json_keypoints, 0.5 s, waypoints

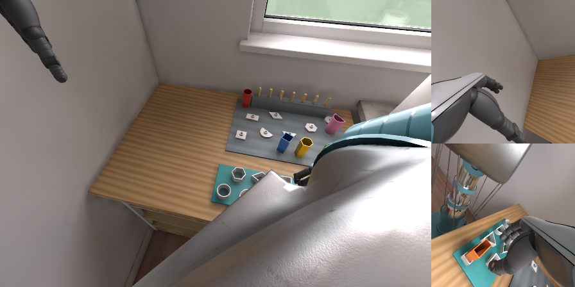R 73 -406 152, 2 -2 -100, 61 79 0, 52, tips 15 13 124, 21 81 126, 4 81 125. L 472 -27 500, 0 0 -100, -100 0 0, 96, tips 15 12 123, 21 -106 124, 4 -106 125. Base. Head -40 54. Camera 81 -47 661, 45 -38 -81, -64 -77 0
{"right": {"points": [70.9, -404.4, 272.2, 50.9, -435.0, 152.3, 95.0, -377.7, 152.1], "thumb": [15.2, 13.5, 124.4], "index": [21.4, 80.5, 125.6], "middle": [3.7, 81.2, 125.4]}, "left": {"points": [471.8, -27.1, 619.8, 413.8, -27.1, 499.8, 529.8, -27.1, 499.8], "thumb": [15.2, 12.0, 123.1], "index": [21.2, -105.7, 124.2], "middle": [4.1, -106.2, 125.3]}, "base": [0.0, 0.0, 0.000], "head": [-0.696, 0.941]}

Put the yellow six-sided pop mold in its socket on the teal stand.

{"right": {"points": [126.1, -491.3, 263.8, 124.2, -527.1, 144.0, 130.9, -457.6, 143.5], "thumb": [15.2, 14.9, 124.4], "index": [21.4, 79.2, 125.6], "middle": [3.7, 80.4, 125.4]}, "left": {"points": [472.5, -27.3, 619.3, 414.4, -27.4, 499.3, 530.4, -27.3, 499.3]}, "base": [-0.1, 0.1, 0.000], "head": [-0.694, 0.939]}
